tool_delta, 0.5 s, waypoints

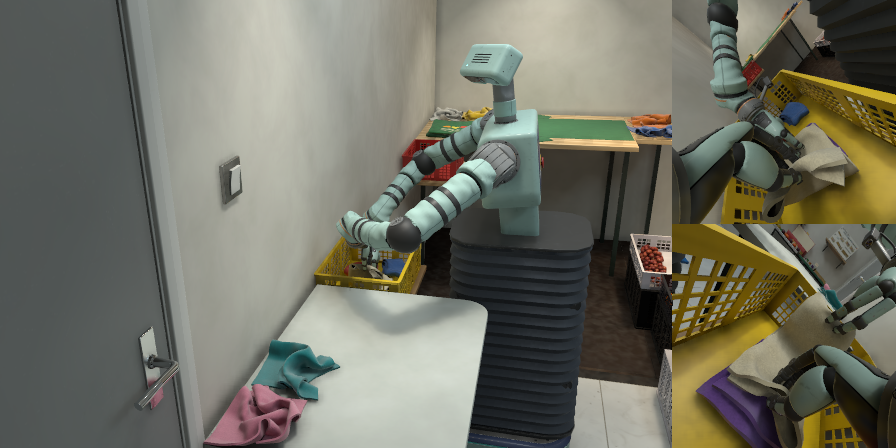R 92 947 1954, -1 100 -3, -29 -4 -96, 14, tips 13 25 104, 19 51 106, 3 53 105. L 65 861 1858, 1 100 4, -29 4 -96, 4, tips 13 -26 106, 23 -42 105, 4 -45 105. Base. Camera 997, -1 36 93, 100 3 0

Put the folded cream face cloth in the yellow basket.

R500489498500500500523t500489500i499513499m500511500 L500500500500500500496t502474490i493512494m500506497 B500500500
